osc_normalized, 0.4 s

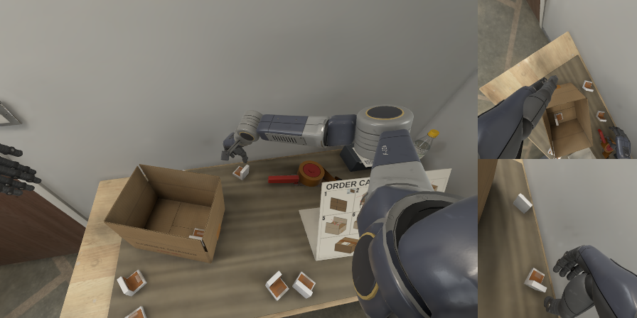R 597 -205 189, -5 -28 -96, 88 45 -17, 44, tips 14 18 124, 21 76 125, 4 76 126, -13 76 121, -27 79 109. L 551 291 451, 3 -92 -39, -17 -39 91, 29, tips 55 -104 75, 27 -145 95, 4 -150 106, -18 -145 97, -40 -122 85. Base. Head -20 50. Camera 107 -26 803, 60 -22 -77, -34 -94 0

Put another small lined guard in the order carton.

[0.103, -0.185, -0.465, -0.007, -0.052, 0.182, 0.08, 0.000, 0.000, 0.000, 0.000, 0.000, 0.000, 0.000, 0.000, 0.000, 0.000, 0.000, 0.000, 0.000, 0.000, 0.000, 0.000, 0.000, 0.000, 0.000, 0.000, 0.000, 0.42, 0.000, 0.000, 0.000, 0.000, 0.000, 0.000, 0.000, 0.013, 0.013, 0.000, 0.000, 0.000, 0.000, 0.000, 0.000, 0.000, 0.000, 0.000, 0.000, 0.000]
